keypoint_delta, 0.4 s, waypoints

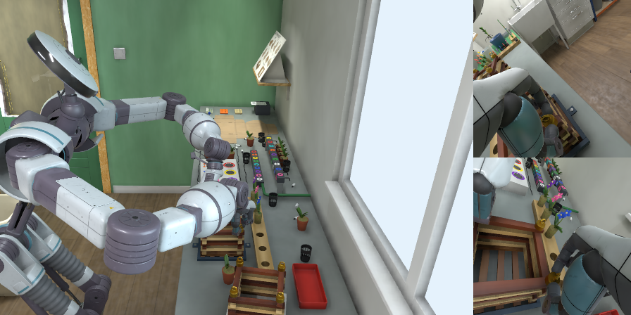R 47 857 1213, -1 100 -1, 50 1 87, 7, tips 23 39 132, 26 76 135, 9 56 79. L -92 860 1336, 1 100 0, 14 0 99, 7, tips 25 -39 133, 27 -77 135, 9 -55 79. Base. Camera 976, 1 42 91, 100 -3 0

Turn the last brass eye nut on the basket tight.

R497501498498501516507500487t503509497i502491496m500500500 L500499497509500486485500515t500491496i502510495 B500500500
